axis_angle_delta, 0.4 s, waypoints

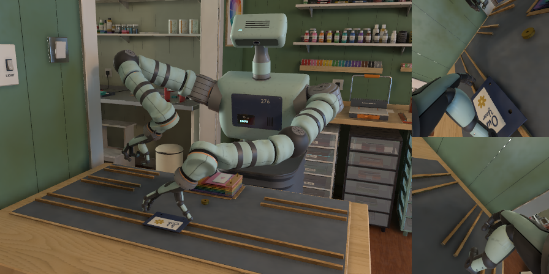R 421 -329 875, -1 -5 -100, 0 -100 5, 25, tips 14 14 91, 14 65 91, 5 37 62. L 614 -102 817, 9 -2 -100, -1 100 -2, 81, tips 13 26 94, 18 -104 95, 3 -105 96. Base. Camera 1412 341 1267, -89 -38 -24, -39 92 2

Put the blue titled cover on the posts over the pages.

right position: 0.0 0.0 0.0; rotation: -1.00 0.06 -0.02 0.1; gripper: 2.4; thumb: 0.0 0.0 0.0; index: 0.0 0.0 0.0; middle: 0.0 0.0 -0.1
left position: 0.0 0.1 -1.8; rotation: 0.33 0.20 -0.92 0.3; thumb: 0.0 0.0 0.0; index: 0.0 -0.1 0.0; middle: 0.0 0.0 0.0
base: 0.0 0.0 0.0
